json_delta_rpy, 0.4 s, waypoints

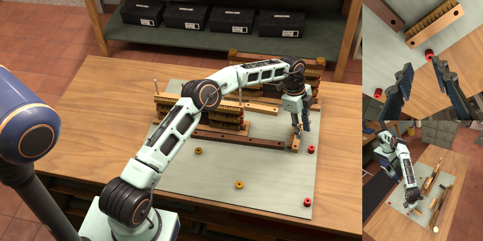R 570 -429 944, -13 -25 -96, 90 -43 -1, 37. Base. Camera -403 -382 2131, 60 26 -76, 27 -96 -11

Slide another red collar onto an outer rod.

{"arm": {"position": {"x": -1.4, "y": -36.6, "z": -18.4}, "rotation": {"roll": -1.0, "pitch": -0.5, "yaw": 7.1}}, "base": {"forward": -0.1, "left": 0.1, "turn_left": 0.0}}
